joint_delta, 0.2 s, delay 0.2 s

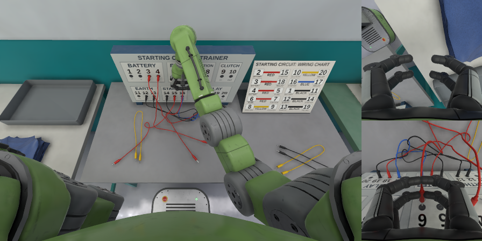R joints -21 22 62 32 54 -142 -14, 594 -7 1053, 9 0 -100, -1 100 0, 0, tips 18 -6 128, 18 4 128, -18 10 131, -18 -10 131. L joints 71 2 72 34 131 139 -60, 251 643 976, 7 -4 -100, 45 89 0, 33, tips 19 25 131, 18 -24 131, -18 -24 131, -18 24 131. Torso joints 762. Base. Head 0 60. Camera 99 3 1591, 50 0 -87, 0 -100 0

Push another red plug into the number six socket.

R507543458489485521478500t500514490i500478483m500471478r500529478 L500500500500500500500499i500500500m500500500r500500500
